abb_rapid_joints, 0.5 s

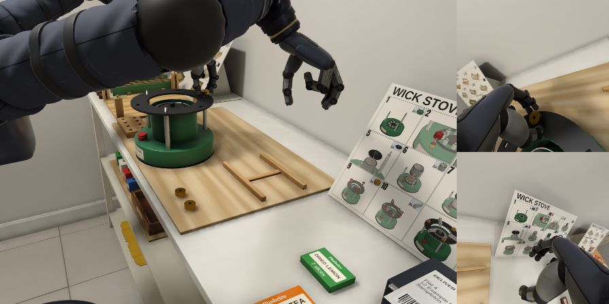R joints 117 50 -107 94 71 -87 81, 610 -330 261, 0 1 -100, 77 -64 0, 56, tips 15 11 124, 24 82 125, 6 82 126, -10 40 66, -21 39 60. L joints 115 20 -115 97 74 -76 100, 592 68 184, 1 -1 -100, -94 -35 -1, 29, tips 15 -25 124, 24 -69 125, 7 -69 125, -10 -40 66, -21 -39 59. Torso joints 635. Base. Camera 103 -832 479, 49 76 -43, 85 -53 2
T_ROB_R: MoveAbsJ [117.1,50.2,-106.9,93.5,71.0,-86.7,80.9], vmax, fine, tool0;
T_ROB_R: g_MoveTo 55.8;
T_ROB_R: Set_thumb [15.0,11.2,124.3];
T_ROB_R: Set_index [23.7,81.9,125.3];
T_ROB_R: Set_middle [6.1,82.2,125.5];
T_ROB_R: Set_ring [-9.7,40.4,66.2];
T_ROB_R: Set_little [-21.1,38.7,59.7];
T_ROB_L: MoveAbsJ [115.0,19.6,-114.5,96.8,73.7,-75.5,100.4], vmax, fine, tool0;
T_ROB_L: g_MoveTo 28.7;
T_ROB_L: Set_thumb [15.0,-24.9,123.8];
T_ROB_L: Set_index [23.7,-68.5,125.1];
T_ROB_L: Set_middle [6.8,-68.7,124.8];
T_ROB_L: Set_ring [-10.0,-40.4,66.0];
T_ROB_L: Set_little [-21.2,-39.1,59.3];
Set_torso [634.7];
Set_base [0.0,0.0,0.0];

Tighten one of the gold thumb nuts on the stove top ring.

T_ROB_R: MoveAbsJ [117.1,50.2,-106.9,93.4,71.0,-86.6,80.9], vmax, fine, tool0;
T_ROB_R: Set_thumb [15.0,11.0,124.3];
T_ROB_R: Set_index [23.6,82.1,125.3];
T_ROB_R: Set_middle [6.0,82.3,125.5];
T_ROB_R: Set_little [-20.8,38.6,59.8];
T_ROB_L: MoveAbsJ [110.4,1.4,-115.7,67.7,94.0,-104.1,137.0], vmax, fine, tool0;
T_ROB_L: Set_thumb [14.9,-25.0,123.8];
T_ROB_L: Set_index [23.7,-67.9,125.1];
T_ROB_L: Set_middle [6.7,-68.8,124.8];
T_ROB_L: Set_ring [-10.1,-40.2,65.4];
T_ROB_L: Set_little [-20.9,-39.0,59.3];
Set_base [0.2,0.0,0.0];
